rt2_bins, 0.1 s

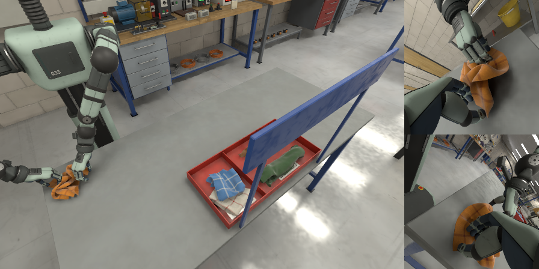R 378 -242 16, 0 0 -100, 4 100 0, 27, tips 13 19 105, 17 59 105, 4 59 105, -10 59 102. L 414 -117 17, 0 0 -100, -61 79 0, 28, tips 13 -19 104, 17 -59 106, 3 -60 105, -11 -60 102. Base. Camera 1115 25 770, -58 39 -72, 57 82 -1

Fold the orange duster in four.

0 128 128 127 128 128 128 168 128 128 128 128 128 128 128 128 128 128 128 128 128 128 127 128 128 128 166 128 128 128 128 128 128 128 128 128 128 128 128 128 128 128
